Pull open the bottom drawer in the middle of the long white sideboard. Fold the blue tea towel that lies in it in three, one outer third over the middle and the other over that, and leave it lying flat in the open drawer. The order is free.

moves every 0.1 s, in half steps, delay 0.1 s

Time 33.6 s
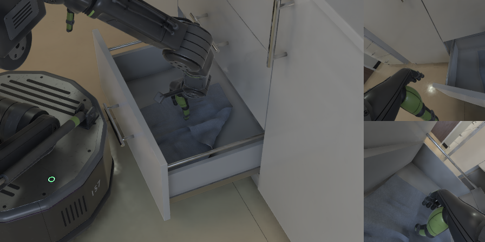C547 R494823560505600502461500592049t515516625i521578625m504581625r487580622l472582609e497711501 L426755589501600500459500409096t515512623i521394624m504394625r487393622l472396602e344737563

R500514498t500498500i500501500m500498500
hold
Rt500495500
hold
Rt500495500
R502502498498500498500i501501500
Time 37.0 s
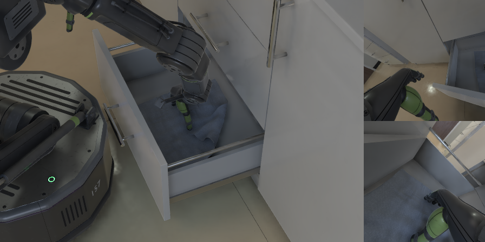C547 R495825558505600502461501592095t515492623i521602625m504601625r487603622l473599605e496712500 L426754589501600500459500409096t515512623i521394624m504394625r487393622l472396602e344737563

R500500496t500511502i500492501m500490501r500494500l500493503
R500480498t500513500i500487500m500487500r500489500l500488504
R501460494m500487500r500489500l500488503
R512452475t500508499i500491499m500488500r500489500l499489501
R521458448500502502500t500512500i500489500m500488500r500489500
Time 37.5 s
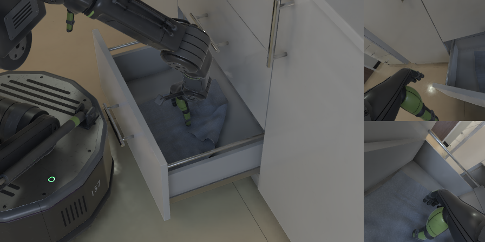C547 R495819556506600501461502592068t515505624i521588625m504586625r487591622l473583611e501706497 L426754589501600500459500409096t515512623i521394624m504394625r487393622l472396602e344737563

R531472429t500510500i500496500m500498500l499501498
R533484422500502500500t501524497i499489499m500496499r500493500l500502499
R528492435500502500500t500503500i500495500m500497500r500495500l500499500
R522494454t500505500i500495500m500496500r500496500
R510496477t499493501i500500501r500497500l500498500
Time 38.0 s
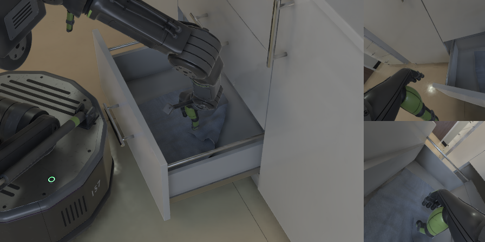C547 R502814540505600501463501593041t516522624i521577625m504579625r487580622l472581609e503700483 L426754589501600500459500409096t515512623i521394624m504394625r487393622l472396602e344737563

R503498494498502500500i500501500
hold
R500498502500500500500
hold
hold
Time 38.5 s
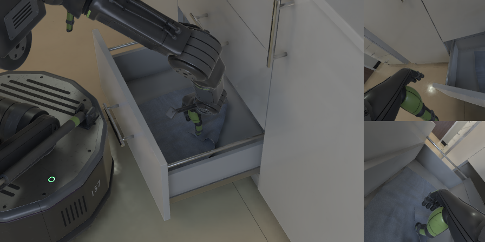C547 R503814538505600501463501593046t515517624i521578625m504578625r487578622l472580609e503700483 L426754589501600500459500409096t515512623i521394624m504394625r487393622l472396602e344737563

R500500502500498500500
R501510506500488500500
R501520512500476498500
R502528516502470498500
R502530516502468498500
